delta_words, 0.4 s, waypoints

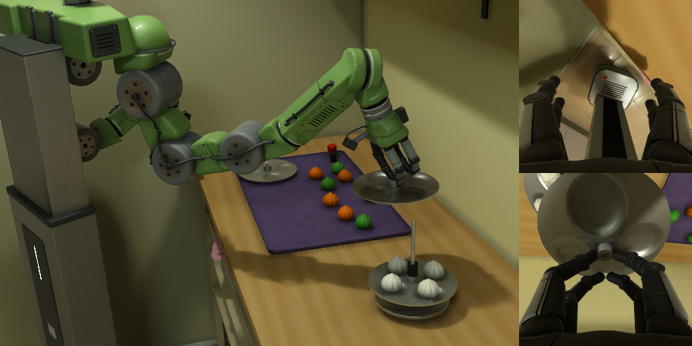R 263 572 1340, 35 93 12, -32 0 95, 19, tips 19 -18 146, 18 17 146, -18 9 144, -18 -10 144. L -303 762 1957, 0 100 0, 83 0 -56, 126, tips 18 74 147, 18 -74 147, -18 -74 147, -18 74 147. Base. Camera 1663, -2 38 92, 100 6 0

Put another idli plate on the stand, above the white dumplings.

R right 17 down 8 near 105 cw 2 close 14t500505498i500491497m500500500r500500500 L right 0 B500500500
